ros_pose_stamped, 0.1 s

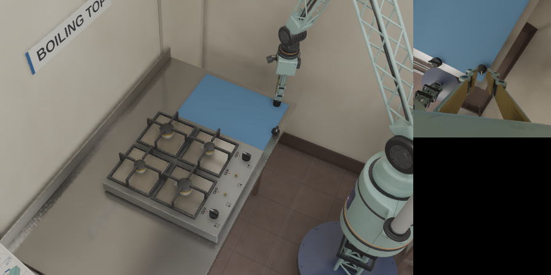R 593 -315 900, 0 0 -100, 34 -94 0, 29. Camera 269 1171 2376, 26 -57 -78, -89 -45 3
pose: {position: {x: 0.5929, y: -0.3152, z: 0.8998}, orientation: {x: -0.985, y: -0.174, z: -0.001, w: 0.001}}
gripper: {position: 0.0287}

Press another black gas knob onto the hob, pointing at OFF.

pose: {position: {x: 0.5930, y: -0.3151, z: 0.8995}, orientation: {x: -0.985, y: -0.174, z: -0.001, w: 0.000}}
gripper: {position: 0.0286}
